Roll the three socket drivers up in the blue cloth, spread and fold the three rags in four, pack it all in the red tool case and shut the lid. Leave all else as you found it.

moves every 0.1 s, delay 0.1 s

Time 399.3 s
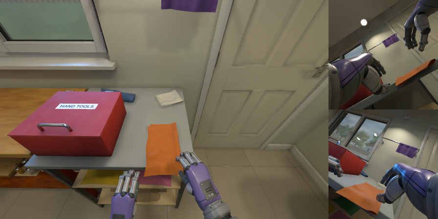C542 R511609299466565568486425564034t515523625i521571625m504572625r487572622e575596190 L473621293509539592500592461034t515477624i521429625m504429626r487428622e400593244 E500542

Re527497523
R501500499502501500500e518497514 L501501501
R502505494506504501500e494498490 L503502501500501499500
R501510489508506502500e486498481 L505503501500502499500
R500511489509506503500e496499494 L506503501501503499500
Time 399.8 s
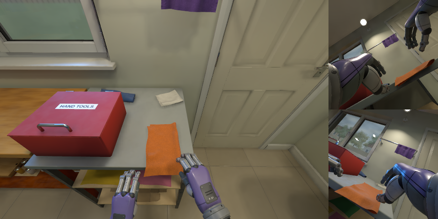C542 R512610298468562572488422561034t515523625i521572625m504572625r487572622e582595194 L473621293510539591500592460034t515477624i521429625m504429626r487428622e400593244 E500542

R500511493510505502500 L508503502501503499500
R500515496511505502500 L510504502501504499500
R499518498511505502500 L511504502500504498500
R498522498510505501500 L511505502500505498500
R498523499509505500500 L511505502501504498500
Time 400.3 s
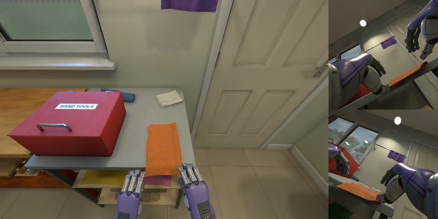C542 R512617295473546585497412547034t515523625i521572625m504572625r487572622e581597197 L478623294517538591500592462034t515477624i521429625m504429626r487428622e402595245 E500542

R498520499507504500500 L509504502501504498500
R499513501504502500500 L507503504
R499506505 L503501507
R500501509500500500500 L501500511
R500499514 L500499514e500496510
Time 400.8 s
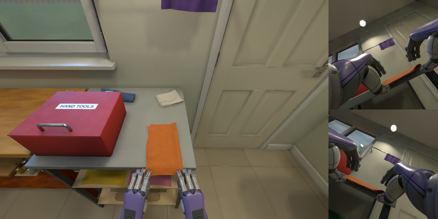C542 R511624296478537590500407537034t515523625i521572625m504572625r487572622e577601202 L482624296522536590500593463034t515477624i521429625m504429626r487428622e405596247 E500542

R500499517 L500498516
R500498517500500500500 L500498516
R501498512 L500498512
R500498507 L500499506
hold
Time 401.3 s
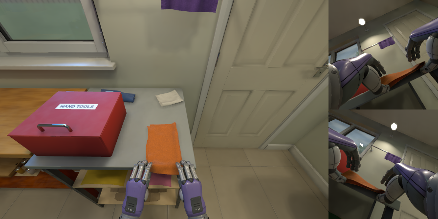C542 R511624303478536590500407537034t515523625i521572625m504572625r487572622e576603206 L483624303522537590500593462034t515477624i521429625m504429626r487428622e405595251 E500542

R500500500
hold
Lt500503500i500498500m500498500r500498500
L500501497
L499503494t500504500i500497500m500497500r500497500
L499505492t501503500i500497500m500497500r500497500
L500505493t501503500i500497500m500497500r500497500
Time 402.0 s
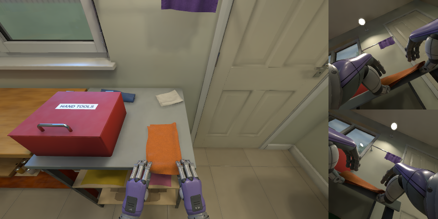C542 R511624304478537590500407537034t515523625i521572625m504572625r487572622e576603206 L482624302522537590500593463038t514480624i521427625m504426626r487426622e405595251 E500542

L500505494t500503500i500497500m500497500r500497500
L500505496t500502500
L500505498
L500504501
L500502505
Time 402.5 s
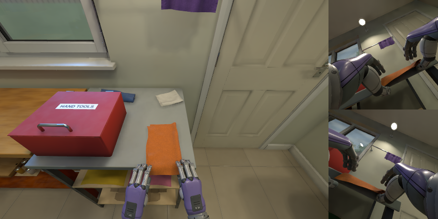C542 R511624304478537590500407537034t515523625i521572625m504572625r487572622e576603206 L482627300522537590500593463046t515483624i521423625m504423626r487422622e406596249 E500542

L501500508
L501499509
L501499508t500499500i500501500m500501500r500501500
L500498505
L500496501t500496500i500504500m500504500r500504500
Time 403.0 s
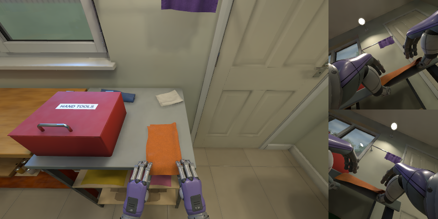C542 R511624304478537590500407537034t515523625i521572625m504572625r487572622e576603206 L482627303522537590500593463046t515483624i521423625m504423626r487422622e406596250 E500542

L500493499t500496500i500502500m500502500
L500492499t500500501i500501500r500501500
L500493500t500501500m500501500r500504500
L500495500t500494499i500504499m500503499r500506500
L500497499t500496500i500503500m500503500r500502500
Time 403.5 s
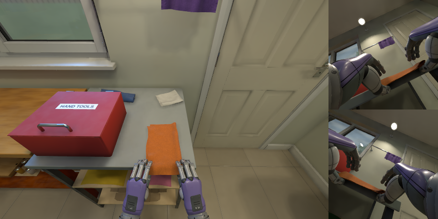C542 R511624304478537590500407537034t515523625i521572625m504572625r487572622e576603206 L482624303522537590500593462041t515481625i521425625m504425626r487426622e405595251 E500542

Lt500494499m500502500r500503500
Lt500501500i500499500r500499500
Lt500501500i500501500r500499500
hold
Li500501500
Rt500502500i500497500m500497500r500497500 Lt500498500i500502500m500503500r500502500
Rt500506499i500498500m500499500r500494500 L500501501t500496500i500501500m500501500r500505500
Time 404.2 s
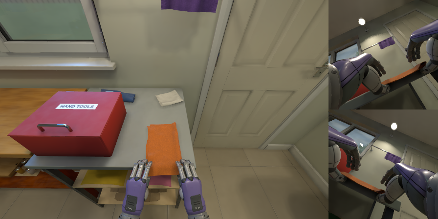C542 R511624304478537590500407537034t515523625i521572625m504572625r487572622e576603206 L482623303522537590500593462034t515478624i521429625m504428625r487428622e405595250 E500542

R500500499t500502500i500499500r500497500 Lt500500501i500499500r500502500
Rt500501500i500499500m500499500r500497500 L501501500t500497500i500504500m500504500r500503500
R500500499t500506498i500496499m500497499r500497500 Lt500495499i500503500m500503500r500504500
Rt500502500i500497500m500497500r500499500 L500500499t500498500i500499500m500501500r500502500
Rt500505499i500498500m500499500r500498500 Li500499500m500501500
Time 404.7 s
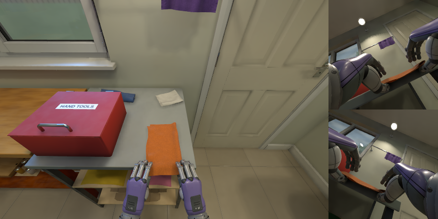C542 R511624303478537590500407537027t515527624i521568625m504569625r487567622e576603206 L483624303522537590500593462026t515474624i521432625m504432625r487433622e405595251 E500542

Rt500497501i500502501r500501500 Lt500495499i500503499m500502499r500503500
Rt500501500i500499500m500499500r500498500 Lt500499500i500503500m500503500r501500500
R500500499t500506499i500496499m500497500r500497500 Lt500498500i500503500m500503500r500501500
Rt500501500i500496500r500499500 Li500502501
Rt500503500i500498500m500499500r500497500 L500500499t500497499i500501500m500501500r500503500
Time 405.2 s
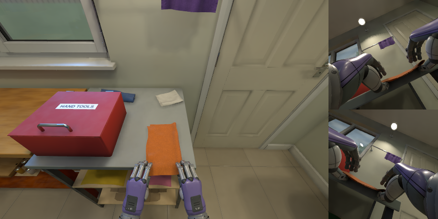C542 R511624303478537590500407537021t515530624i521566625m504567625r487564622e576603206 L483624303522537590500593462022t515471624i521434625m504435625r488435622e405595250 E500542

Rt500497501i500501501 Lt500501500r500501500
Rt500499500i500499500m500499500 Lt500499500i500502500r500503500
R500500499t500504499i500496499m500498500r500497499 Lt500495499i500504499m500502499r500504500
Rt500502500i500497500m500497500r500500499 Lt501487497i500507499m500504499
Rt500503500i500498500m500499500r500498500 Lt500499500i500502500m500502500r500499500
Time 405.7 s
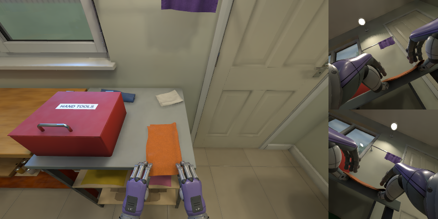C542 R511624303478537590500407537017t515531624i521563625m504565625r487561622e576603206 L483624303522537590500593462018t515469624i521437625m504436625r487439622e405595250 E500542

Rt500497501i500501501r500501500 Lt500499500r500501500
Rt500501500i500499500m500499500r500498500 Lt499506502i500497501m500499501
Rt500507498i500495498m500497499r500497500 L500500499t500499501i500503500m500504500r500506500
R500500499t500503500i500496500m500497500 Li500504500r500506500
Rt500503500i500496500m500496500r500495500 L500500499t500496500m500505500r500506500
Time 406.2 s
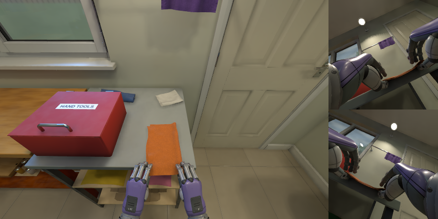C542 R511624303478537590500407537012t515534624i521560625m504562625r487559621e576603206 L483624303522537590500593462013t515466624i521439625m504439625r487442622e405595250 E500542

Rt500500501i500498501m500496501r500495500 Lt500496500i500504500m500505500r500506499
Rt500502500i500495500m500496500r500495500 Lt500496500i500504500m500505500r500506499
Rt500503500i500495500m500495500r500495500 Lt500496500i500504500m500505500r500506500
Ri500495500m500495500r500495500 Lt500496500i500505500m500505500
Rt500503500i500495499m500495500r500495500 Lt500495500i500505500m500505500
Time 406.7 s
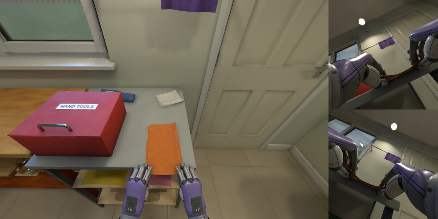C542 R511624302478537590500407537002t515538624i521554626m504556625r487552622e576603206 L483624303522537590500593462000t515461624i521445625m504446625r487451622e405595250 E500542

Rt500504500i500494499m500494500 Lt500494499i500506499m500506499
Rt500505500i500494499m500494500 Lt500494499i500507498m500506499
Rt500503499i500495499m500495499 Lt501490497i499506498m501504498
Rt500512496i499493497m501495497 Lt501483494i498510496m501506496
Rt501520493i498489496m501492496 Lt502476490i498513494m501508495
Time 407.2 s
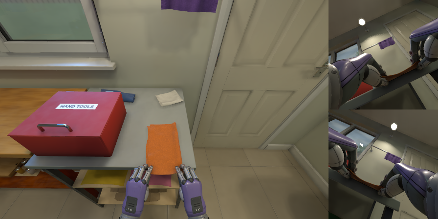C542 R511624302478536590500407537000t515536626i522551626m503552627r487547622e576603206 L483623303522536590500593463000t515462626i522447626m503449627r487453622e405595250 E500542

Rt502525491i498487495m501491495
Li499514495
L500501499
R500501499
L500501499
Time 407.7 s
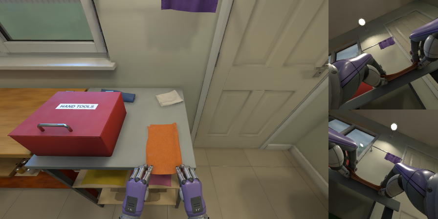C542 R511624302478536590500407537000t515537625i521550626m503552627r487547622e576603206 L483623303522536590500593463000t514460625i522447626m503448626r487453622e405595250 E500542

hold
hold
hold
R500495502497500500500e498499494 L500494502497501500500
R500488506495500500500e497498490 L500488506495500500500e492492507
R500483509493500500500 L500483509493500500500
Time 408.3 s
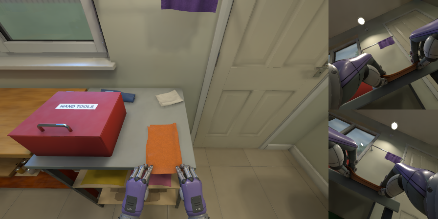C542 R511622303478539590500408540000t515538625i521550626m504551626r487547622e576602205 L483622303523539589500592460000t514460625i522447626m504449626r487453622e404594250 E500542

R500481511492500500500 L500481511492500500500
R500480513490500500500m501494497 L500480513491500500500
R500480514489501500500 L499480515490500500500
R500483513489500500500 L499482514490500500500
R502483513492500501500 L499484513490500500500
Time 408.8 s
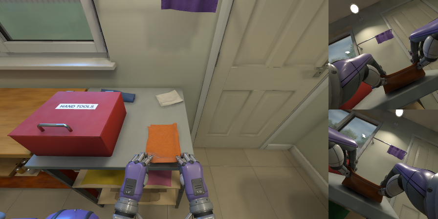C542 R511613309478553582500416555000t516538625i521551626m504549626r487547622e568603197 L483613309523553582500584446000t514459625i522447626m504449626r487453622e399589254 E500542

R502484512493500500500e486505503 L500487511491500500500
R500486512492500500500e511507521 L500487512492500500500
R499490511491500500500 L500489511492500500500
R499494507494500499500 L500492508494500500500
R500498502497500499500
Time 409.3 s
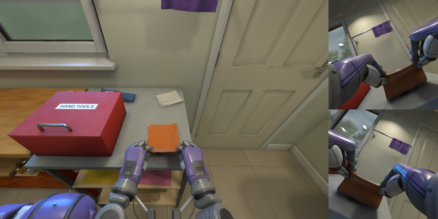C542 R511606315478564573501425566000t516538625i521551626m504550626r487547622e564605201 L483607314523565573500575434000t514459625i522447626m504449626r487453622e397584258 E500542

hold
L500500499
hold
R500500501 L500500501
R500497505497500500500 L499497505497500500500
R499493511492500501500 L499493510493500500500
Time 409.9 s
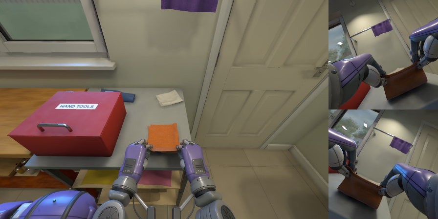C542 R511606315478565573500426567000t516538625i521551626m504550626r487547622e566606204 L483606315523565572500574433000t514459625i522447626m504449626r487453622e397584258 E500542

R499490516488500500500 L499490516489500500500e497486515
R498490518486500500500 L498490519486500500500e497483519
R498490520485500500500 L498489520484500500500e498482520
R498491521484500500500 L498490520483500500500e499482519
R499491521483500500500 L499492521483500500500e501481520
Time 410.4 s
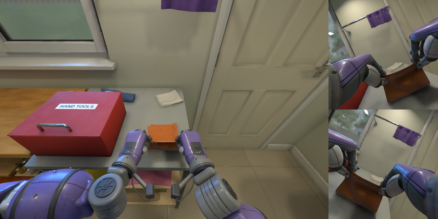C542 R511603322478578558501441580000t516538625i521551626m504550626r487547622e570608224 L482602322523579558500559419000t514459625i522447626m504449626r487453622e395577266 E500542

R499495520483499500500 L499495521484500500500
R499497520483499500500 L500497520484500500500t503479492
R500500520484500500500 L500500519484500500500
R500502519484500500500 L500502518483500500500
R500503519483500500500 L500503518483500500500
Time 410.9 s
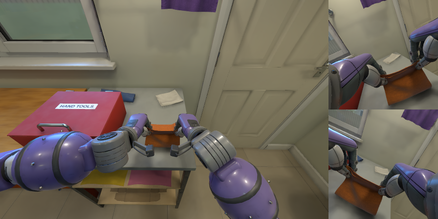C542 R510601332477592532500467594000t516539625i521551626m504550626r487547622e565607248 L482600332522592533500533406000t514459625i522447627m504449626r487453622e397568275 E500542

R500504519483500500500 L500505519483500500500
R500506519484500500500 L500506519483500500500e509487516
R500507518484500500500 L500507518484500500500
R501507518484500500500e497482530 L500508518485500500500
R500510520484500500500e502479531 L500511520484500500500
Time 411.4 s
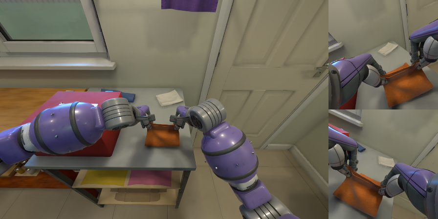C542 R510604340477597504500496600000t516539625i521551626m504550626r487547622e559601266 L482603341522597504500504400000t514459625i522447627m503449626r487453622e401562283 E500542

R501514521484500499500e499479529 L500513521483500500500
R500517522483500500500e495480527 L500516521483500500500
R499518520484500500500e497478525 L499518520484500500500
R500517517487501500500e500479522 L500518517487500500500
R501515514490501500500e501482517 L500515514490500500500
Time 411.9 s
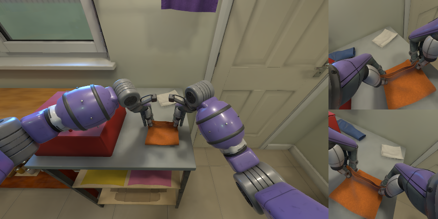C542 R510611350478594474500526596000t516539625i521551626m504550626r487547622e558590281 L482611350522594474500474404000t514459625i522447627m503449626r487453622e411561291 E500542

R501509508494500500500e501489510 L500509508494500500500
R501503503498500500500
hold
hold
hold
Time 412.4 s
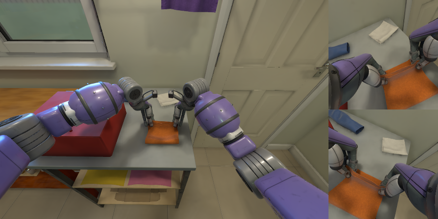C542 R510615353477591465500536593000t516539625i521551626m504550626r487547622e558585286 L482615353523591465500464407000t514459625i522447627m503449626r487453622e417561294 E500542

R500503502499500500500 L500503502499500500500
R499506504497500500500e500494505 L499506504497500500500
R499508505496500500500e501491507 L499508505496500500500
R500507505497500500500e501492506 L499507505497500500500
R500504503498500500500 L500504503498500500500
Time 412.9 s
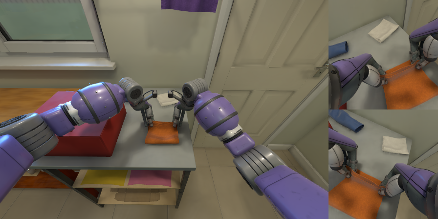C542 R510617354478590462500539592000t516539625i521551626m504550626r487547622e558583287 L482617354523590462500461408000t514459625i522447627m503449626r487453622e419561295 E500542

hold
L500500500
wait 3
Rt501519492i499488495m500495497r500501500 Lt502481493i498513495m501507497r500499500
Rt500510496i500495498m500501499r500505500 Lt502491496i498503498m501501498r500494500
Rt499500499i500504500m500507500r500507500 Lt501502499i499495500m500495499r500490500
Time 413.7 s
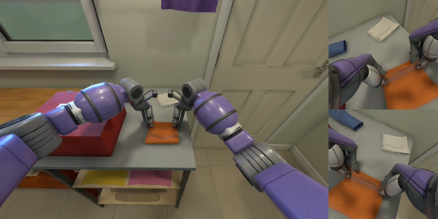C542 R510618355477589460500541591000t516539625i521552626m504550626r487547622e558582288 L482618355523589460500459409000t514459625i522447627m504448626r487453622e420562295 E500542

Rt499496500i500506499m500509500r500511501 Lt500507500i499495499m500493499r501493500
Rt499495500i499507499m500508500r500508500 Lt500508500i499496498m500494499r500492500
Rt500495500i500505499m500504500
Rt500498500i500502500m500501500 Lt500502500i500499500m500499500
Ri500499500 Lr500499500
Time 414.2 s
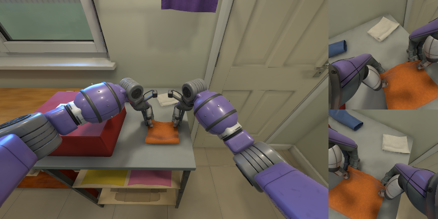C542 R510618355478589460500541591009t515535624i521559625m504559625r487559622e558582288 L482618355523589460500459409009t515465624i521441625m504441625r488442622e420562295 E500542

Rt500495500i500504500m500505500r500506500 Lt500504500i500496500m500495500r500495500
R500500501 L500500501i500496500m500495500r500495500
Lt500504500i500496500
hold
Rt500495500i500505500m500505500r500504500 Lt500505500i500495500m500495500r500495500
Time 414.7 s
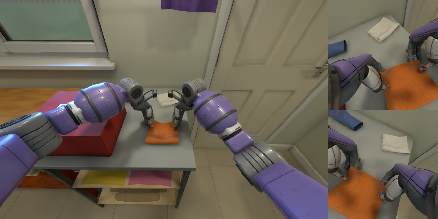C542 R510618355477589460500541591018t515530624i521563625m504564625r487564622e558582288 L482618355522589460500459409018t515469624i521437625m504436625r487436622e420562295 E500542

R500500501r500504500 L500500501
hold
hold
Rt500498500i500502500m500502500r500503500 Lt501503500i500498500m500498500r500498500
R500500501r500502500 L500500501i500498500
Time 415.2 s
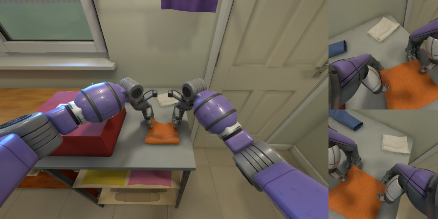C542 R510618356477589460500541591028t515525624i521568625m504568625r487569622e558582289 L482618356523589460500459409028t514474624i521432625m504431625r487431622e421562295 E500542

R500500502 L500500502
R500499503501500500500 L500500503501500500500
R500499503502500500500 L500499503502500500500
R500499504503500500500 L500499504503500500500
R500498505504500500500 L500497505504500500500
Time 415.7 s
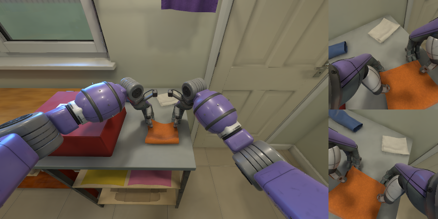C542 R510618357477590462500539592031t514524624i521570625m504570625r487571622e557581289 L482618357522590462500461408032t515477624i521430625m504430625r487430622e421562295 E500542

R500495506506500500500 L500495506506500500500
R500491506509500500500 L500491507508500500500
R500487506510500500500 L500487506510500500500
R501484503510500500500 L499484502511500500500
R502482498510500499500 L496482497511500501500
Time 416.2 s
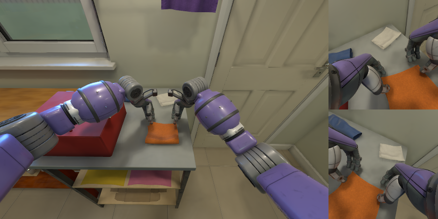C542 R510613360478594475500526597031t514524624i521570625m504570625r487571622e559582288 L482613361522594475500474403032t515477624i521430625m504430625r487429622e418561295 E500542

R504480493510500498500 L494480493511500502500
R505477490509499496500 L492477490511500504500
R507478489508499496500 L490477489510501504500
R506482490506500496500 L490481489508501504500e483491493
R504488492504500498500 L493488492505500502500e489492496
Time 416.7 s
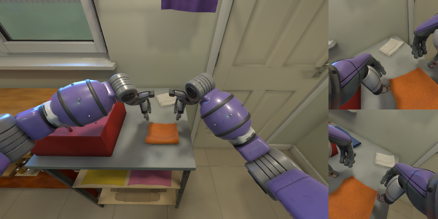C542 R513603357483598491500509600031t514524624i521570625m504570625r487571622e565584285 L477602357517598493500493400032t515477624i521430625m504430625r487429622e409558291 E500542

R502494497 L497495497502500501500
hold
hold
L500500500
R499500499500499499500 L498495499502500501500t500501500i500499500m500499500r500499500
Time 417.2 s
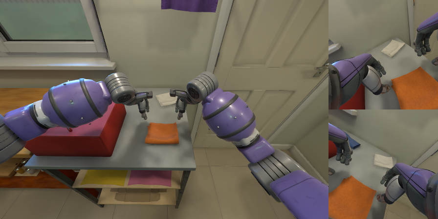C542 R514600356484598493500507600031t514524624i521570625m504570625r487571622e567584284 L476600356516599497500497400032t515477624i521430625m504430625r487429622e406556289 E500542

R497501498500497498500 L493486499505500502500
R494503497499495497500 L488476499508500502500t500502500i500498500m500498500r500497500
R492504496499494497500 L485470498510500503500i500498500r500498500
R492505496499494497500 L483467498512500503500t500503500i500497500m500498500r500497500
R492505495499493497500 L483464498513499503500i500498500m500498500
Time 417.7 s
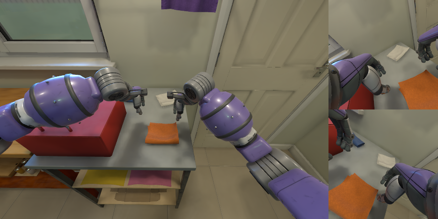C542 R511602354489599491493508599031t514524624i521570625m504570625r487571622e566583285 L471590356512599509500509400036t515478624i521428625m504428625r487427622e402554287 E500542

R491505495499493497500 L482463498514499503500
R490505495499493497500 L483464498514500503500e484486488
R490505495499493497500 L482463498514500503500
R490505495499494497500 L483464498514499502500
R489506494499493497500 L483462498515499502500
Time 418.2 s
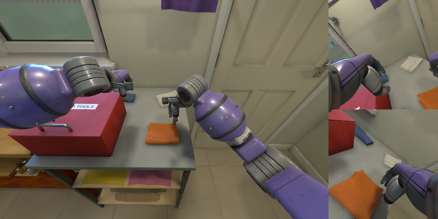C542 R507604352495599489482510598031t514524624i521570625m504570625r487571622e564583285 L461571356507594534500534406039t515480624i521426625m504426625r487425622e393547281 E500542

R489506494500493498500 L482461498516499502500
R489506495500493498500 L481459497517499502500
R487507494499492498500 L481458497518499502500e485490482
R487506494499492498500 L481459498518499502500e486490482
R488506494500493498500 L482461498517499501500e488492483
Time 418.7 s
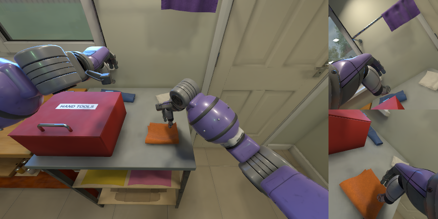C542 R501608349501599487469513594031t514524624i521570625m504570625r487571622e562584286 L452549355503579561500561421039t515480624i521426625m504426625r487425622e385543272 E500542

R489506495500494498500 L483464498516499501500
R490505495500494499500 L485467498515499501500
R491504496500495499500 L487472499513499501500
R492504496500496499500 L490477500510499500500
R495503498 L493485500507499500500
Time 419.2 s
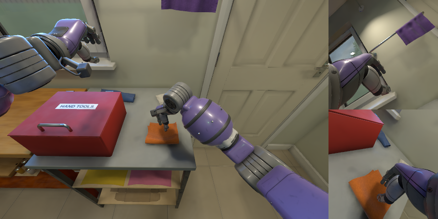C542 R496610346506599487460514591031t514524624i521570625m504570625r487571622e559584286 L444531355500561579500579439039t515480624i521426625m504426625r487425622e380540265 E500542

R498501499500499500500
L500499500
hold
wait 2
R500500498 B502500500
R500500497 B504500500
